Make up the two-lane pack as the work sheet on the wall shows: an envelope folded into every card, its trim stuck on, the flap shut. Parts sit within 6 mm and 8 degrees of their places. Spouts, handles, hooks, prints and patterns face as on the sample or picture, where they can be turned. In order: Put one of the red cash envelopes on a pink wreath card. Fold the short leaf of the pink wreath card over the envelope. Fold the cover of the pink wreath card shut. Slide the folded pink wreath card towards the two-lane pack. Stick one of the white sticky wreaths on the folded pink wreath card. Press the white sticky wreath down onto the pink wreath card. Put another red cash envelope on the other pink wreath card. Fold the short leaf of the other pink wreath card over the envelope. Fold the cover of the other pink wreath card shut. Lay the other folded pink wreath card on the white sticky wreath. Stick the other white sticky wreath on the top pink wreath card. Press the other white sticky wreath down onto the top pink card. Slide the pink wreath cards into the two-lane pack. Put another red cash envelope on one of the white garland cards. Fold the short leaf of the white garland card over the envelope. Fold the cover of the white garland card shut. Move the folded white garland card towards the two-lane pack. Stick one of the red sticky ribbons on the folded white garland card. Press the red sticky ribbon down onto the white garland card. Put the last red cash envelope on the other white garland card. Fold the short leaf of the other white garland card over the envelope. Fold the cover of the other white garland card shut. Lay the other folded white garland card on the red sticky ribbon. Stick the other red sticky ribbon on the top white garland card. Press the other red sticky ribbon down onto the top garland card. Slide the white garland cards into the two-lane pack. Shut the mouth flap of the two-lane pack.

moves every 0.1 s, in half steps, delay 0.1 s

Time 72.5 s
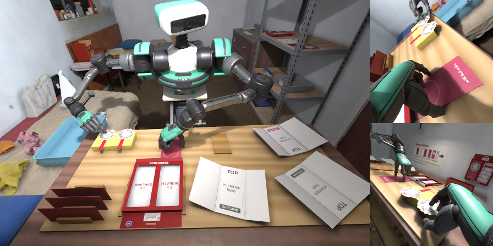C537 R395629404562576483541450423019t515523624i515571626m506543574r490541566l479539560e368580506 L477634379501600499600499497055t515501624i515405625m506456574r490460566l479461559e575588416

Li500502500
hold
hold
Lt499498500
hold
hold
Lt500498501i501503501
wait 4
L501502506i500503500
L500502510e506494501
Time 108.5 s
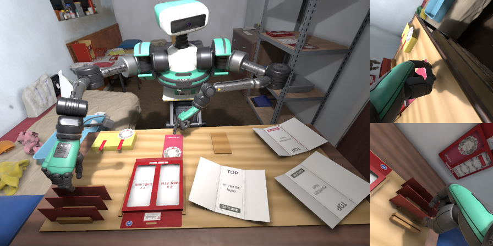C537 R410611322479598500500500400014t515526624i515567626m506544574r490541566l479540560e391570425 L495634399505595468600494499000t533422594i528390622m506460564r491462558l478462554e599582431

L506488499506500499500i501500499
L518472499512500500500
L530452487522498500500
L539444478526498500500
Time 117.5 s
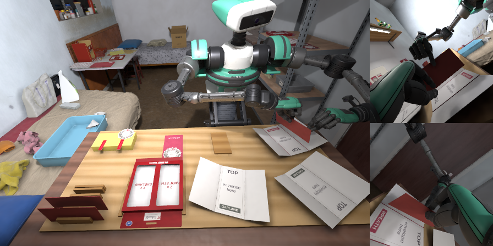C537 R600611385551586491585451517000t516540624i517551625m506545562r490543556l478542551e481596419 L620617381437578499578563500000t515462624i516444625m506456574r490460566l478461559e688584458

R507546505506510485500
R505530503
R500516502501502496500
R500504500
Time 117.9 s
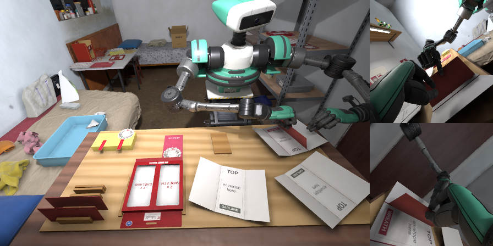C537 R601619386558581491582443511000t516540624i517551625m506545562r490543556l478542551e480602422 L620617381437578499578563500000t515462624i516444625m506456574r490460566l478461559e688584458

hold
hold
R500500502t502509497i500493497
Rt501503499i500497499
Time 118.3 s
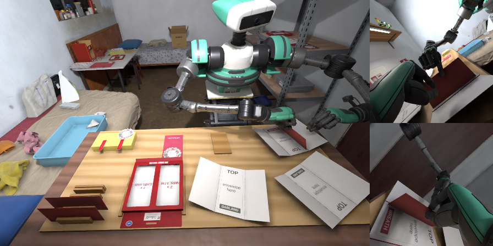C537 R601620386558581491581443511000t516540624i517551625m506545562r490543556l478542551e480602422 L620617381437578499578563500000t515462624i516444625m506456574r490460566l478461559e688584458

Rt500499500i501500500
Rt500498500i500501500
Rt500498500i500502500
Rt501498500i500502500
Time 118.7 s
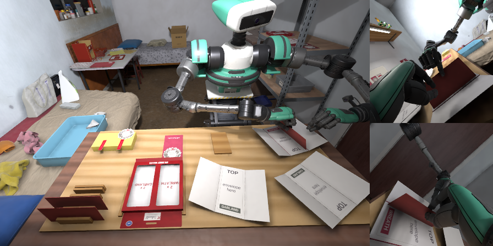C537 R602620386558581491581443511000t515538624i517553626m506545562r490543556l478542551e480602422 L620617381437578499578563500000t515462624i516444625m506456574r490460566l478461559e688584458

Rt500495500i499507500m500500502r500499501l500499501
Rt500489500i499512500r500499502l500500503
Rt499489500i498513500m500500505r500499505l500499504
Rm500499508r500499504l501497504
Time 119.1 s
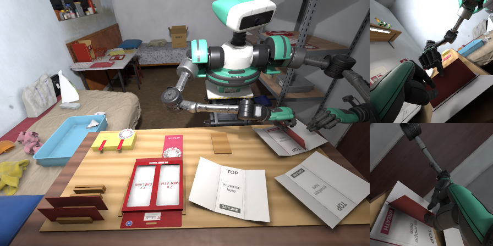C537 R602620386558581491581443511011t515529624i516564625m506545565r490542558l478541554e480602422 L620617381437578499578563500000t515462624i516444625m506456574r490460566l478461559e688584458

Rt500497500r500499506l501498505
Rm500501504r500499505l500500503
Rm500500502r500499505l500500503
Rm500500502r500500502
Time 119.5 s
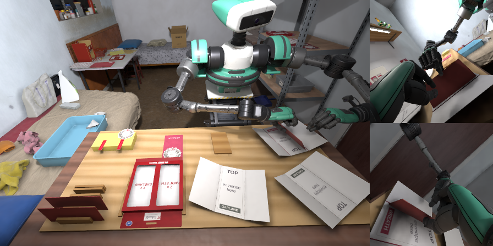C537 R602620386558581491581443511016t515526624i515568626m506544572r490540565l478540558e480602422 L620617381437578499578563500000t515462624i516444625m506456574r490460566l478461559e688584458

R500498500r500500501
R504494499m500500502
R506490499
R498492498501500504500e499484494
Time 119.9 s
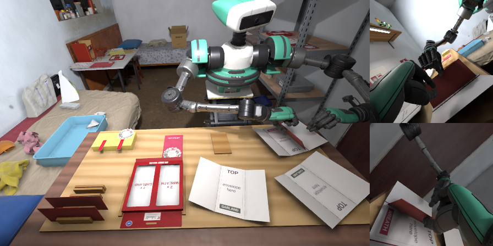C537 R602619386558581491581443511015t515526624i515568626m507544574r490540566l478539559e481602421 L620617381437578499578563500000t515462624i516444625m506456574r490460566l478461559e688584458

R487500496499500508500e491478495
R479510493496500515500
R479520495495500519500
R479526493493500521500
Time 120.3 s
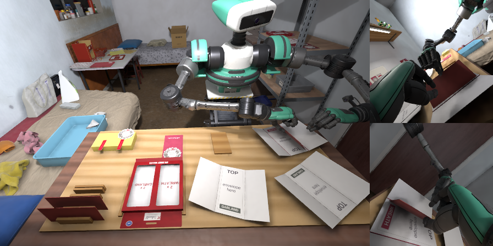C537 R599621385551586490586451512015t515526624i515568626m507544574r490540566l478539559e479597420 L620617381437578499578563500000t515462624i516444625m506456574r490460566l478461559e688584458

R481530495494500523500
R483528497495500521500
R485522496497500517500 L496502499
R481510495 L477510496
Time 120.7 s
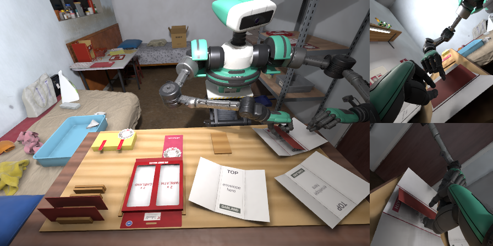C537 R595627383538591487592463513015t515526624i515568626m507544574r490540566l478539559e479594419 L620617380437578499578563500000t515462624i516444625m506456574r490460566l478461559e688584458

R470498493502500502500 L456522493
R446484492513502490500 L438538490e484532476
R422478492521504482500 L435550488e480546477
R410488496523506480500 L452552492e481548485
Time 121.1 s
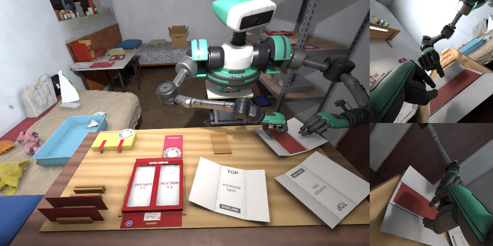C537 R585624382542590492590458509015t515526624i515568626m507544574r490540566l478539559e472596424 L610624379437578499578563500000t515462624i516444625m506456574r490460566l478461559e685590454

R419506501521504480500 L477544494498498500500e487538494
R454526505516502485500 L494528499e492524501
R489536506 L500516500e496514503
R513534508 Le498506502
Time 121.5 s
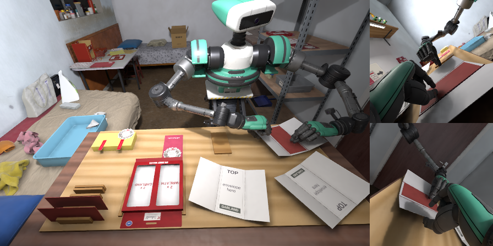C537 R575628383551586501586449502015t515526624i515568626m507544574r490540566l478539559e465601431 L606630378437577498577563500000t515460624i516444625m506456574r490460566l478461559e683595453

R521526507 Lt500503501
R519512503
R512504502 Lt499505502
R506492501 Lt499506502
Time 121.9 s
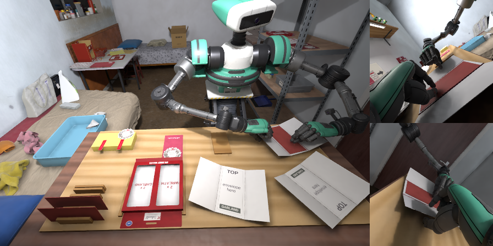C537 R578631384551586501586449502015t515526624i515568626m507544574r490540566l478539559e467603430 L607631378437577498577563500000t516459623i516444625m506456574r490460566l478461559e683596453

R508476501500500498500 Lt499507502
R518458499501500494500
R532448499500500490500e514488484 Lt499508502
R548448496500500486500 Lt499509502
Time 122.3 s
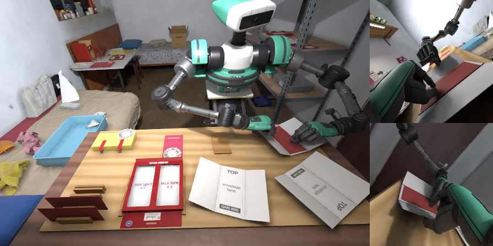C537 R582625384554584501584446502015t515526624i515568626m507544574r490540566l478539559e469602428 L607630378437577498577563500000t515459624i516444625m506456574r490460566l478461559e683596453

R560456496499500484500
R567474501502500486500 Lt499509502
R568490505500502490500 Lt499510502
R554502508
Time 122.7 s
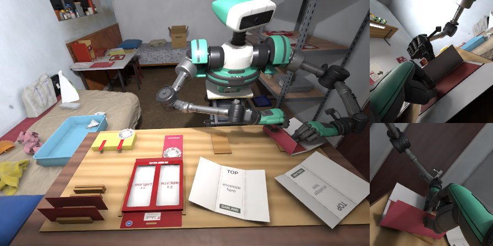C537 R595618384561579502579439502015t515526624i515568626m507544574r490540566l478539559e476603424 L606630378437577498577563500000t515460624i516444625m506456574r490460566l478461559e683596453

R535504506499500496500 Lt499511502
R517502503500500498500
hold
Lt499511503
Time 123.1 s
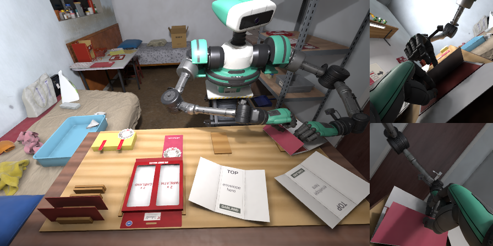C537 R600619385562578501578438502015t515526624i515568626m507544574r490540566l478539559e480604423 L606630378437577498577563500000t515461624i516444625m506456574r490460566l478461559e683596453

Lt498511503
Lt498512503
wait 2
R500502498
Lt499513502
Lt498513502
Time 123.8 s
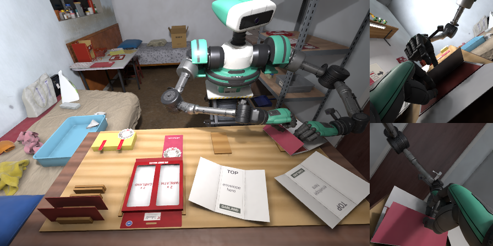C537 R599619385562578501578438502015t515526624i515568626m507544574r490540566l478539559e480604423 L606630378436577498577564500000t515461624i516444625m506456574r490460566l478461559e683596453

hold
Lt498513503
hold
R498500498t500505500i500494500e495494497 L502502500t498514503
R496502499 L502494500
R496506499t500505500i500494500 L507486503
R498508500t500504500i501494500 L513480506
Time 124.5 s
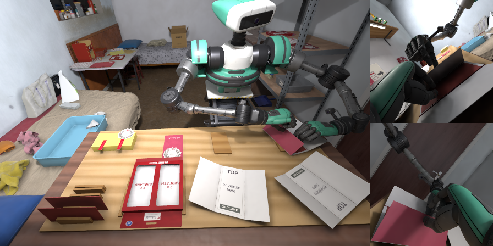C537 R599620385562578501578438502009t515530624i515563626m507544574r490540566l478539559e479604423 L606629378437577498577563500000t514465625i516444625m506456574r490460566l478461559e683595453

R502516502t500504500i501494500 L528472522502492498500t500507501
R509526503t500504500i501495500 L542462548501478494500t501496499
R512528502t500504500 L541466556501474494500t502490498
R508518501t500501500l501500500 L525480545501482496500t501489498
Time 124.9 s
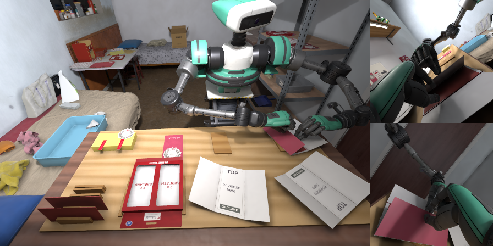C537 R600624385562578501578438502001t515534624i516557626m507544574r490540566l478539559e480607424 L613624383439579493579561508006t514472626i516444625m506456574r490460566l478461559e690586466

R502510498t500506498i501492497m500500499r500500499 L512494522502492498500
R499506494t500502500i500499500m499500500r500500501 L506498513502494498500
R499504494t500504499i500496499r499500500 L506498513502494498500
R499502496t501509497i501492497m500500497r500500498l500500498 L507496517502494498500
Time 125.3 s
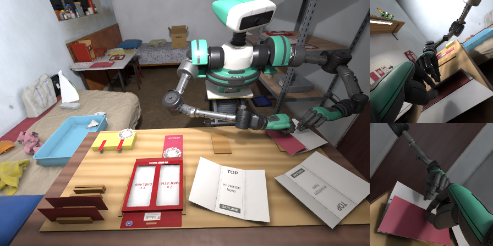C537 R600626385562578501578438502000t515538623i517552624m506544574r490540565l479539559e481607424 L616622388441580489579560514000t515463625i516444625m506456574r490460566l478461559e692582470

R500504498t500499501i500503501m501500500r499500500l500500501 L507498517500494498500
R500506498m500500501r500500501l500500501 L508498515500494498500
R499506496i499504501 L506498513500494498500
R499506496 L506498515502494498500
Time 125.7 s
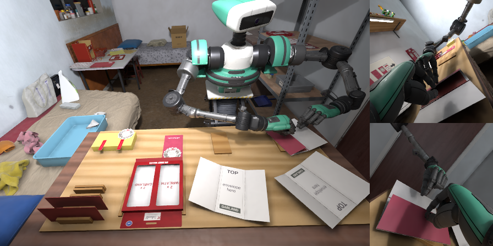C537 R600627384562578501578438502000t515538624i517555626m506544574r490540566l479539560e481608424 L617622391443581487579559518000t515463625i516444625m506456574r490460566l478461559e693576475

R499504496 L508498515502494498500
R499504496e502502502 L511498516502494498500e502490524
R499504496e502498500 L510498515500492500500e502500528
R500506498 L508496515500492500500e501504530
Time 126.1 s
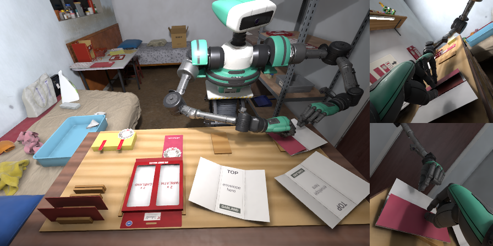C537 R600627383562578501578438502000t515537625i516556626m506544574r490540566l479539560e482609424 L619622394445582485579557521000t515463625i516444625m506456574r490460566l478461559e693573478

R500506498 L507498519500492500500e501504532
R499504496 L507498517500492498500e501500530
R498502488 L512498524502490498500e501494544
R493504469 L534502557503480493500e491482593
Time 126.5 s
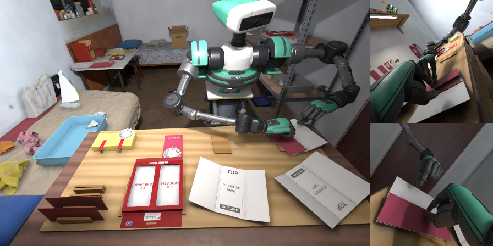C537 R600629382562578501578438502000t515537625i516556626m506544574r490540566l479539560e482609424 L621621397446582482578557526000t515463625i516444625m506456574r490460566l478461559e693573487

R487510456 L550506583503472491500e479478631
R485514458 L545508578503474491500e471488624
R487506468 L528502550501484496500e477496581
R491512481 L514506524e488502536
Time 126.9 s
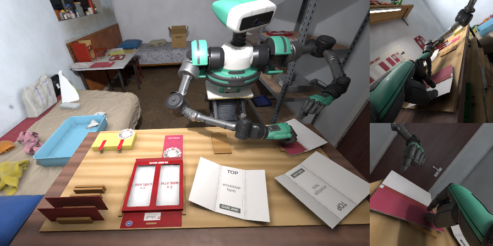C537 R598630374563578501578437502000t515538625i516556626m506544574r490540566l479539560e486610423 L629622410454585475575553540000t515462625i516444625m506456574r490460566l478461559e688571509

R496508488
Rt499498500
Rt498495501 L500498498500500500500
Rt498494501
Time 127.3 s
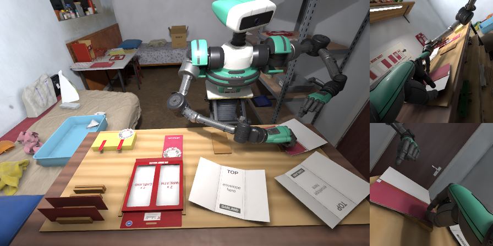C537 R597631372563578501578437502000t516542623i516556626m506544574r490540566l479539560e486610423 L630623412454585475575552541000t515462625i516444625m506456574r490460566l478461559e688571510

Rt498493502
Lt501501500i500499500
Rt498492502 L497500496t500507500i499493500
L495504495t500512500i499488500
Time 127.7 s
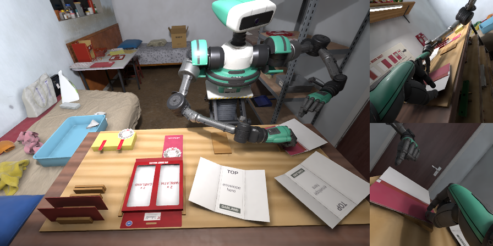C537 R597631373563578501578437502000t515541623i516556626m506544574r490540566l479539560e486610423 L630622412454585474575552541000t515464625i516443625m506456574r490460566l478461559e688571510

Rt498491502 L491512493i499489500e504514489
L485522492e505518483
Rt498490502 L478528491e507516479
L476536492
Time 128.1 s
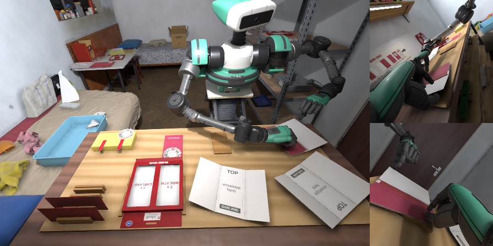C537 R597631373563578501578437502000t515540624i516556626m506544574r490540566l479539560e486610423 L627626411454585475575552541015t515474624i515432625m506456574r490460566l478461559e689573507

Rt499490502 L476528492
Rt499490503 L479518493
L483500495500502500500
Rt499489503 L487482496
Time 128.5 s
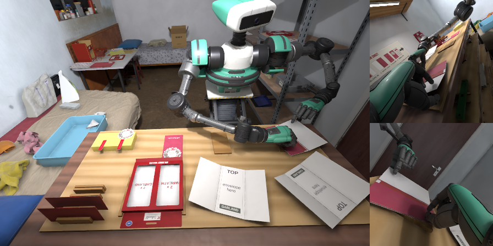C537 R597631373563578501578437502000t515540624i516556626m506544574r490540566l479539560e486610423 L623630409454585475575552541015t515474624i515432625m506456574r490460566l478461559e690574503

L490464487498504502500
L486450476499506504500
Rt499488502 L482444462497512507500
L476446451497516509500
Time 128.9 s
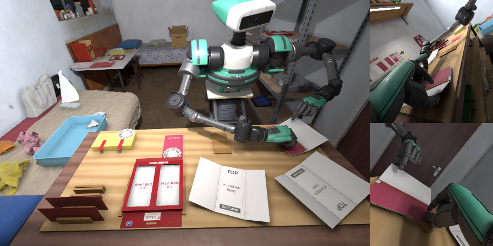C537 R597631373563578501578437502000t515539624i516556626m506544574r490540566l479539560e486610423 L620621405451584476576554537015t515474625i515432625m506456574r490460566l478461559e691574499

L470454442495518509500
L464462439496518511500
Rt499488503 L458472440496518511500
L454482443495516509500
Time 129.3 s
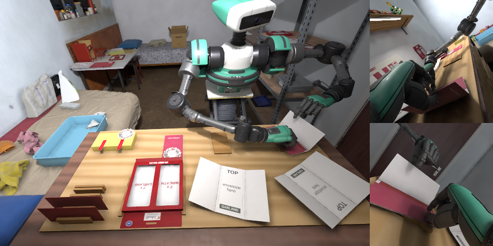C537 R597631373563578501578437502000t515539624i516556626m506544574r490540566l479539560e486610423 L613613394443580481576560525015t515474625i515432625m506456574r490460566l478461559e693575482

Rt499487503 L447492450497512507500
L443502461497508505500e489512431
L449508474e488518451
Rt499487502 L463510486e494514473
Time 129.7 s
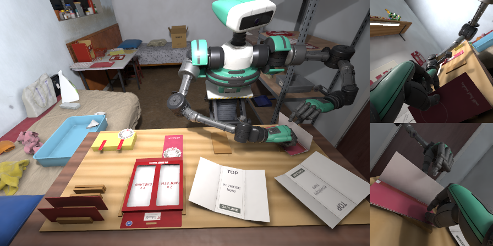C537 R597631372563578501578437502000t515540624i516556626m506544574r490540566l479539560e486610423 L602613386440578484576563519015t515474625i515432625m506456574r490460566l478461559e691577467

Rt499486502 L481502493
Rt499487502
L500500500500500502500
hold
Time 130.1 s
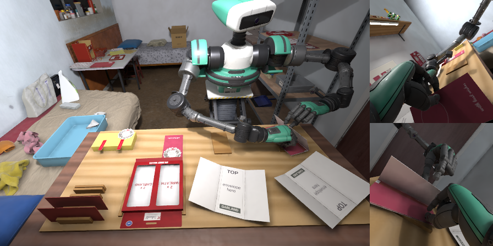C537 R597631372563578501578437502000t515538624i516556626m506544574r490540566l479539560e486610423 L600614385439578483575563519015t515474625i515432625m506456574r490460566l478461559e691578465

hold
R500500502
R498492500t500487503 L500502498
R485484496 L498504498
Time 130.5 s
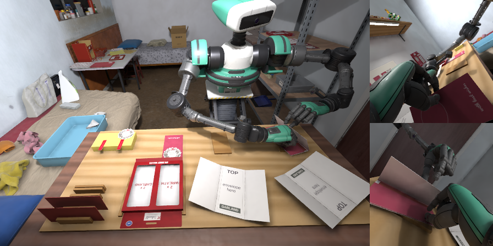C537 R597630372563578501578437502001t515534625i516556626m506544574r490540566l479539560e486609423 L600614385439577483575563519015t515474625i515432625m506456574r490460566l478461559e691578465

R468480491501500504500t500491502 L493506497
R439470486500500510500t500496500 L483516497
R416460479499500518500t500505499 L475530494
R401458473500500526500t500510498e447434496 L477546494
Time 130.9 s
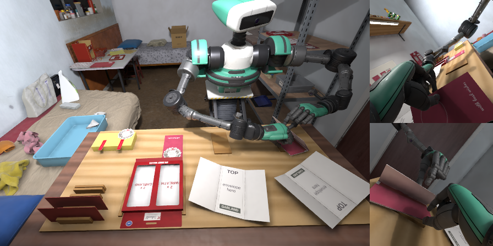C537 R586625370557582501582443502007t515528626i516556626m506544574r490540566l479539560e479604423 L597617384439577484575563519015t515474625i515432625m506456574r490460566l478461559e690579463

R402464471501500532500t500510498 L485554494e491528481
R424474478501500528500 L498552498e495528493
R449484486499500520500 L504542499e495524497
R475492494500500510500 L508526499e498514502
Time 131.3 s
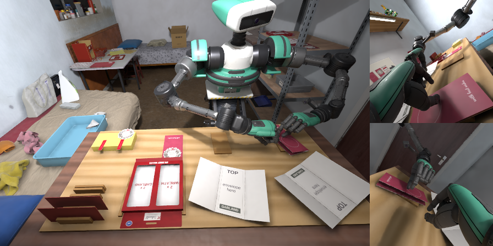C537 R570620365542591501591458502000t515537624i516556626m506544574r490540566l479539560e473593422 L595627383439577484575564519015t515474625i515432625m506456574r490460566l478461559e689584460

L504514501e498510502
L500508502500500498500
Lt500503500
Lt501505501
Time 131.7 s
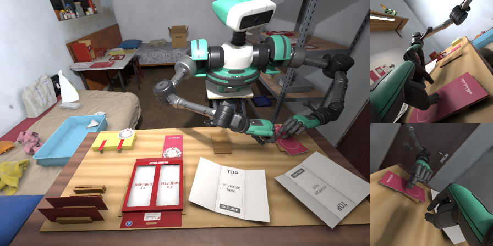C537 R569619365540592501592460502000t515537624i516556626m506544574r490540566l479539560e472592422 L596629384439578483575563519011t515470624i515432625m506456574r490460566l478461559e689585461

Lt501506501
Lt500507501
Lt500508501
R498498502t500497500i500503500 L498500500t500511501i500497500
R491496508504506499500t500492500i499509500 L496486501t500519501i500492500
R477492518508514497500t500487500i499513500 L492470499t501527501i500487500e500502502
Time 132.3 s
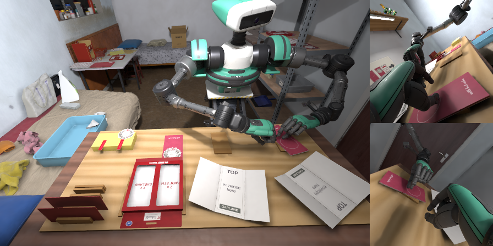C537 R568619365540592501592460500002t515535624i516559625m506544574r490540566l479539560e471592423 L596628383439578483575563519018t515476624i515429625m506456574r490460566l478461559e689585461

R451488532511526494500i499511500 L485458496t501532499i500484500e500504500
R426484544515534492500 L479456495502500498500t501531496i500482500e497504492
R401486554517536491500 L479452495502502489500t500515498i500482500
R388492561517534491500 L483454497505504479500t499505500i500486500
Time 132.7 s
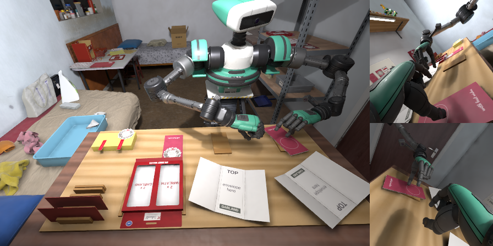C537 R555616373545589500587456478017t515524624i515569626m506544575r490540566l479539560e455590436 L592619383441579485577561519066t516512622i515406626m506456574r490460566l478461559e688585460

R381498564515532492500 L494470501508506462500t499499501i500488498
R381500564513530490500 L505492503512506447500t499500500
R379500566513530490500 L519510507514508439500
R379502566512528488500 L530522507514508437500t500501500
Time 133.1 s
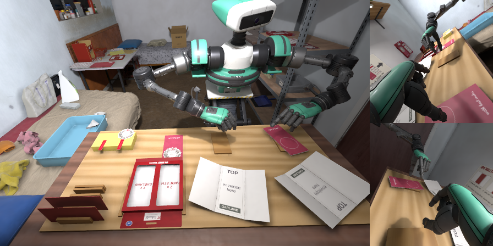C537 R531615385550586497577454455018t515524624i515569626m506544575r490540566l479539560e439583463 L594617383469595493593532518071t515512623i515395624m506456574r490460566l478461559e686580453

R377500566510528488500 L532530507511506445500
R381502564510530488500e493412633 L523532506507504458500e485484470
R397502553508528489500e506440612 L513524504504502477500
R418502542506524489500e511480593 L504514501500502490500
